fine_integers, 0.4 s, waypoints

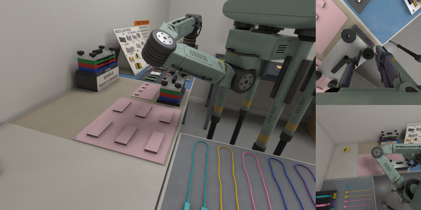R 279 -280 107, 0 0 -100, -100 -3 0, 40. Base. Camera 867 466 381, -45 -76 -46, -88 47 9
27948,-28019,10707,22547,-21835,-13,3997,0,0,0

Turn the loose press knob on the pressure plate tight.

27968,-28017,15111,22555,-21830,-13,7993,2,-12,-3
